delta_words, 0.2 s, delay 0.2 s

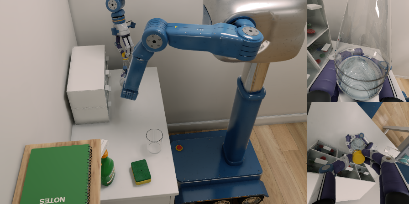R -136 878 1194, 13 95 -29, 68 -30 -67, 20, tips 0 -19 145, 12 17 146, -12 19 147. L -125 1013 1203, -7 35 93, 98 -15 13, 0, tips 0 6 142, 12 2 142, -12 1 142. Camera 1124, 0 71 70, 100 0 0

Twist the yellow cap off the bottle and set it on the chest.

R right 0 tipaway 0 close 15t500525489i500481492m500476490 L right 0 tipaway 0t500473482i500517490m500518490
